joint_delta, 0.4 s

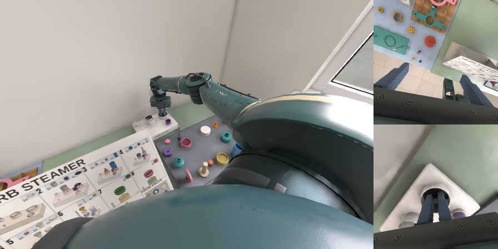R joints 79 26 -104 30 -78 71 -132, 620 -348 65, 1 0 -100, -71 -71 -1, 11. L joints -25 130 36 88 126 -95 21, 437 367 434, 0 0 -100, 0 -100 0, 110. Torso joints 447. Base. Head -43 46. Camera 88 -55 576, 51 -48 -72, -68 -73 0

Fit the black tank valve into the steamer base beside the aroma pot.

R519522497541495508519515 L501500500501500499500500 B500500500
